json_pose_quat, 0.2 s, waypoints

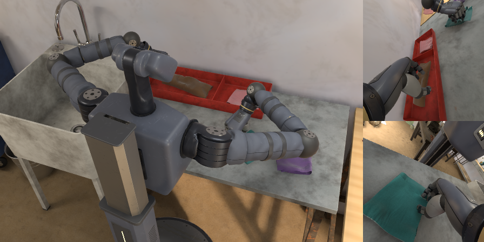R 378 -189 19, -3 1 -100, -94 35 3, 13, tips 15 27 124, 15 67 125, 6 43 73, -10 40 66, -21 39 59. L 497 212 153, 12 -4 -99, -46 89 -9, 24, tips 15 -20 124, 15 -74 125, 6 -43 74, -10 -40 66, -21 -39 59. Base. Camera -631 -555 1141, 62 38 -68, 48 -88 -6
{"right": {"position": [0.378, -0.189, 0.019], "rotation": [0.009, 0.570, -0.821, -0.014], "gripper": 0.013, "thumb": [0.015, 0.027, 0.124], "index": [0.015, 0.067, 0.125], "middle": [0.006, 0.043, 0.073], "ring": [-0.010, 0.040, 0.066], "little": [-0.021, 0.039, 0.059]}, "left": {"position": [0.497, 0.212, 0.153], "rotation": [0.052, -0.238, 0.969, -0.032], "gripper": 0.024, "thumb": [0.015, -0.020, 0.124], "index": [0.015, -0.074, 0.125], "middle": [0.006, -0.043, 0.074], "ring": [-0.010, -0.040, 0.066], "little": [-0.021, -0.039, 0.059]}, "base": [0.000, 0.000, 0.000]}

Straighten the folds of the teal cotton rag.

{"right": {"position": [0.383, -0.190, 0.018], "rotation": [0.020, 0.570, -0.821, -0.031], "gripper": 0.003, "thumb": [0.015, 0.033, 0.122], "index": [0.016, 0.059, 0.124], "middle": [0.006, 0.043, 0.067], "ring": [-0.010, 0.040, 0.061], "little": [-0.021, 0.040, 0.055]}, "left": {"position": [0.497, 0.211, 0.153], "thumb": [0.015, -0.021, 0.124], "middle": [0.006, -0.044, 0.074]}}
